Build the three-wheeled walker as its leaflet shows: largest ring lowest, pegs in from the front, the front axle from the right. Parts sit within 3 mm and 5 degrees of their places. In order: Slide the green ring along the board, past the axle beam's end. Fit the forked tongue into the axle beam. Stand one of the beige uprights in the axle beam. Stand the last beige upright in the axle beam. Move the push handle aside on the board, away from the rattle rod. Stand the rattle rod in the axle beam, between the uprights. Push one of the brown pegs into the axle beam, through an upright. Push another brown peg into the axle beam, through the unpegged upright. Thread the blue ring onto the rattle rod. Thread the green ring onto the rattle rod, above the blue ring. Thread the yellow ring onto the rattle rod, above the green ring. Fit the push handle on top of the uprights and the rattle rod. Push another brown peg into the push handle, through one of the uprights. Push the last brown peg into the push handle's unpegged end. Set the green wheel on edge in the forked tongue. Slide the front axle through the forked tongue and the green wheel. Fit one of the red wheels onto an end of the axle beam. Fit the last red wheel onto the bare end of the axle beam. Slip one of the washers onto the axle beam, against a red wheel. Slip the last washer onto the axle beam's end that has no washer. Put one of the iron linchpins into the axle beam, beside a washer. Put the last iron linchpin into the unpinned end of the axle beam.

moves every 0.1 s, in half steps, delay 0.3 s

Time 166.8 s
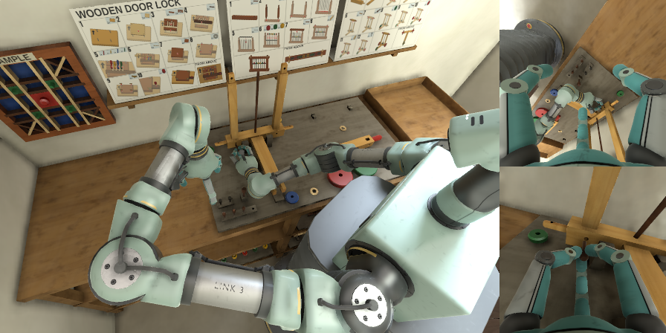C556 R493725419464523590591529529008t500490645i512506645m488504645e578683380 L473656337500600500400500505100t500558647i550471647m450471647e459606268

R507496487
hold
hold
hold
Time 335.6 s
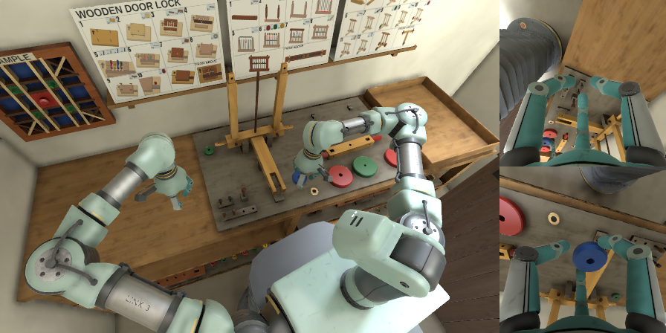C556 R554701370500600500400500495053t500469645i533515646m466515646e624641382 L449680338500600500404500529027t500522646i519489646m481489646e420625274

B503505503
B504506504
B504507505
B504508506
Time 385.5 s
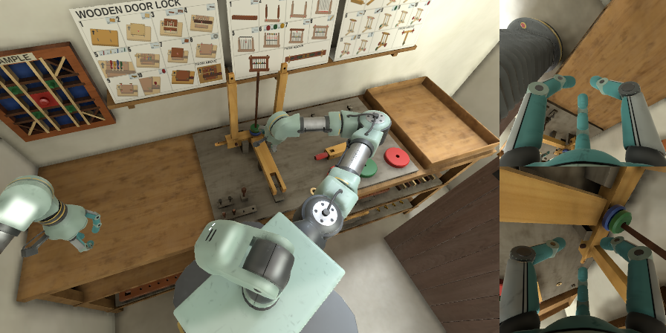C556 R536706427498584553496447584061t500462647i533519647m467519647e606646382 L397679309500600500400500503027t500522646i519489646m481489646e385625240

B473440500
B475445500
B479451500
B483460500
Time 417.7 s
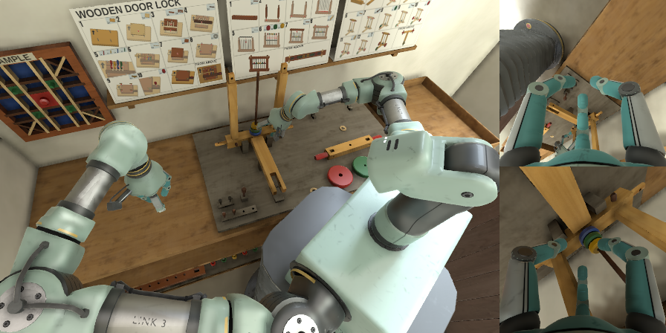C556 R526702433462586535437448558064t500459646i534520647m466519646e617634413 L442657325500600500400500502027t500522646i519489646m481489646e431602256

R641508498488524481500
R641514502486524482500
R642518507484526483500
R642522511483524484500
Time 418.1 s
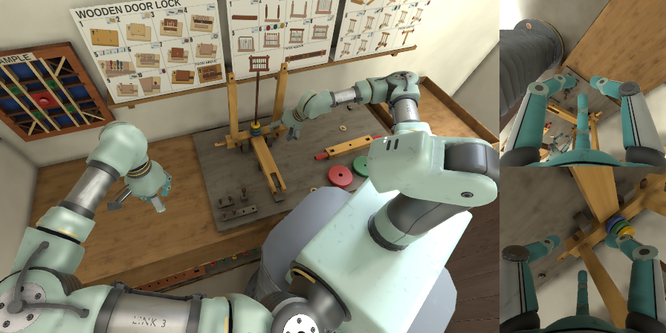C556 R546702432474590535440457567077t500453646i540523647m460523646e630632410 L442657325500600500400500502027t500522646i519489646m481489646e431602256

R641526514481524485500
R642530516479522486500
R639534515480522488500
R639534515479520491500
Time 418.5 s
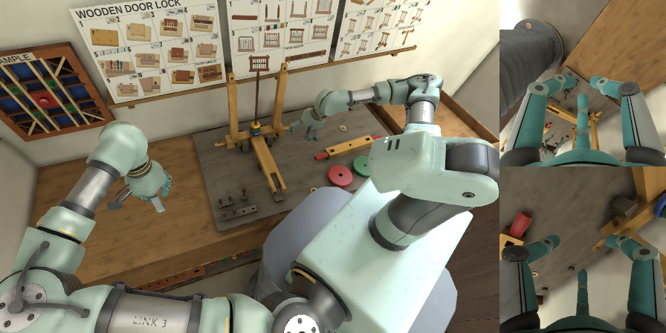C556 R569706434486595529446468578077t500453646i540523647m459523646e643630404 L442657325500600500400500502027t500522646i519489646m481489646e431602256

R639536515479520491500
R639536515478518493500
R638536513477516494500
R639534510478514496500
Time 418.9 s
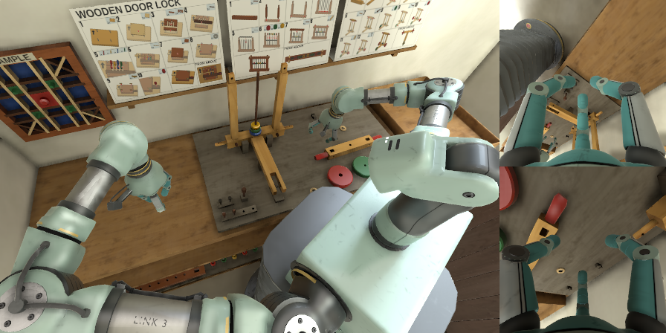C556 R591712436495598519454481587077t500453646i540523647m459523646e654629397 L442657325500600500400500502027t500522646i519489646m481489646e431602256

R635532508478512496500
R616526505482508496500
R587518502487506498500
R552508500493504499500
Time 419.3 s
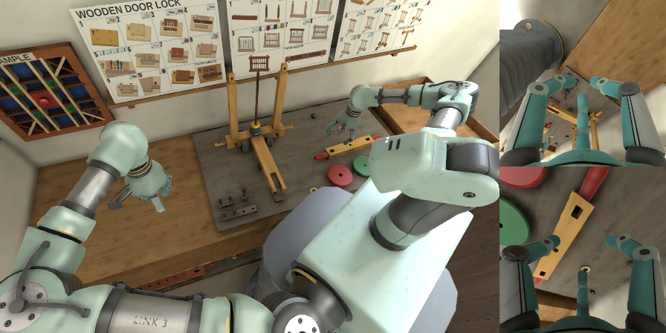C556 R613719438499600506461494592077t500453646i540523647m459523646e660627392 L442657326500600500400500502027t500522646i519489646m481489646e431602256

hold
hold
R501498497
hold
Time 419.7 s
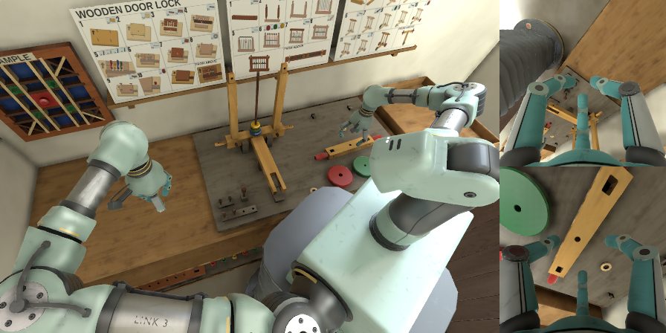C556 R625721439499600500464499593077t500453646i540523647m459523646e662627390 L442657326500600500400500502027t500522646i519489646m481489646e431602256

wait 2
R500510496
R498524496
R497542495499500498500
R497552495
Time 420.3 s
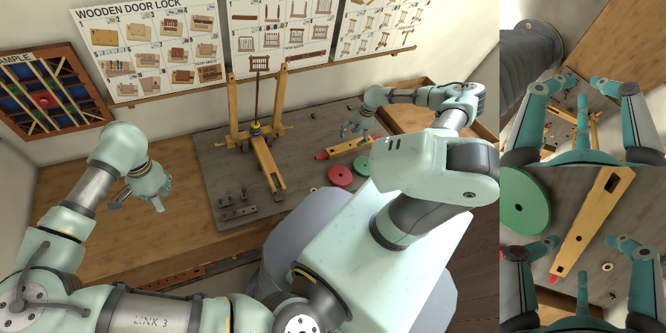C556 R625722439500600500464500593077t500453646i540523647m459523646e662627390 L442657326500600500400500502027t500522646i519489646m481489646e431602256

R498556496
R501554497
R501544497
R500530496
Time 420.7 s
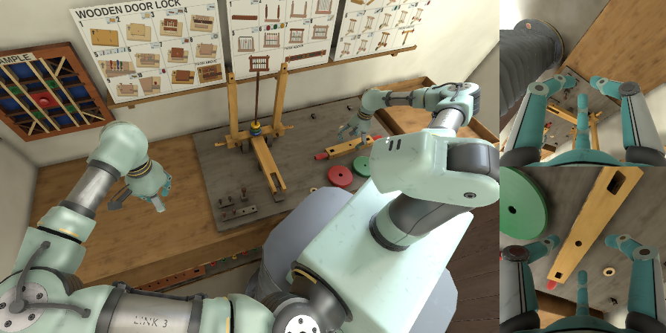C556 R624728438500600500464500593077t500453646i540523647m459523646e659629393 L442657326500600500400500502027t500522646i519489646m481489646e431602256

R500516496
hold
R499500498
Rt500504500i496498500m504498500
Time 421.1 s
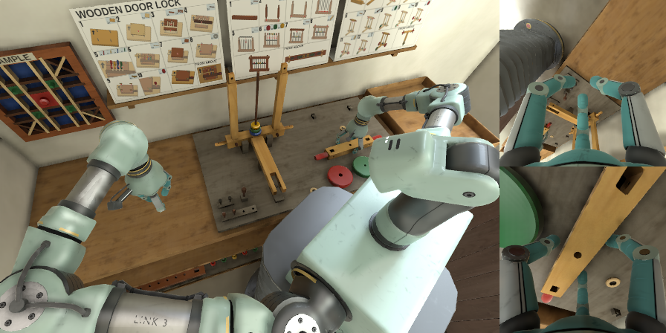C556 R624736438500600500464501593077t500453646i540523647m459523646e656631395 L442657326500600500400500502027t500522646i519489646m481489646e431602256

Rt500505500
Ri496498500m504498500
Rt500504500i496497500m504498500
Rt500504500i496497500m504498500
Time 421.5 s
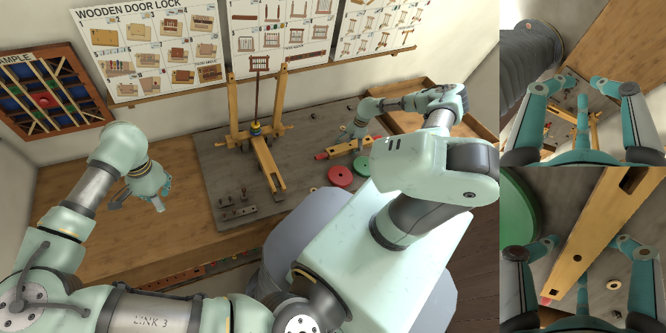C556 R624737438500600500464500593073t500455646i539522647m461522646e656632395 L442657325500600500400500502027t500522646i519489646m481489646e431602256

Rt500504500i496497500m504498500
Rt500504500i501500500m504497500
Rt500499500i501500500m504497500
Rm504497500
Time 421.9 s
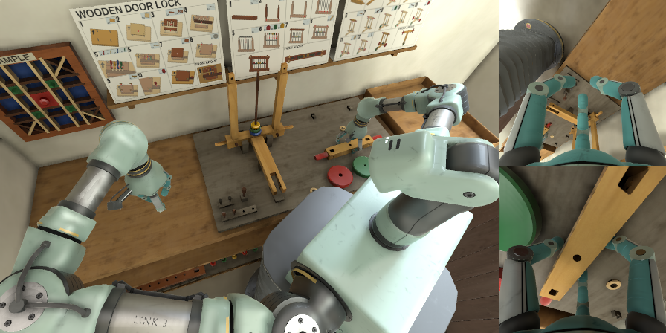C556 R624737439500600500464500593064t500461646i535520647m465520646e656632395 L442657326500600500400500502027t500522646i519489646m481489646e431602256

Rm504497500
Rt500504500i495497499m503497499
Rt500510498i487493497m510493497
Rt500516496i481489494m517489493
Rt500517495m517488493
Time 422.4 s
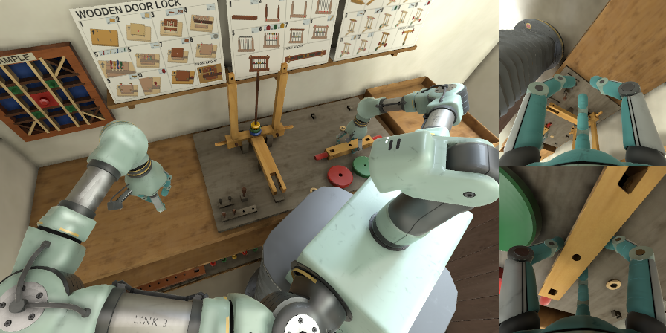C556 R624737439500600500464500593061t500460646i534520647m469519647e656632395 L442657326500600500400500502027t500522646i519489646m481489646e431602256

Rt500520495i489488496m513487495
Rt500521494i495488497m507487496
Rt500519495m505487497
Ri496487497m504485497
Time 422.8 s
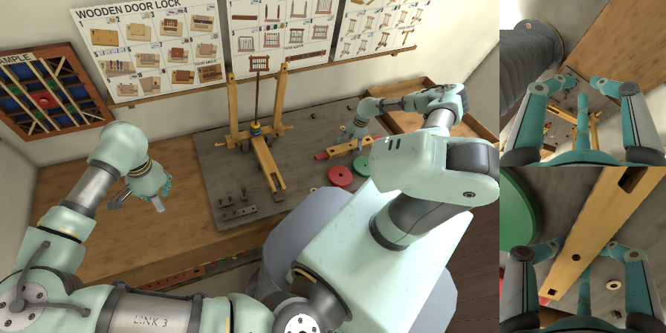C556 R624737439500600500464500593045t500462646i521518644m480517644e656632395 L442657326500600500400500502027t500522646i519489646m481489646e431602256

Ri497486497m504485496
hold
Ri498486497m503485496
hold
Ri499486497m502484496
hold
Ri500486498m501484497
R500490496 L501498502503502501500
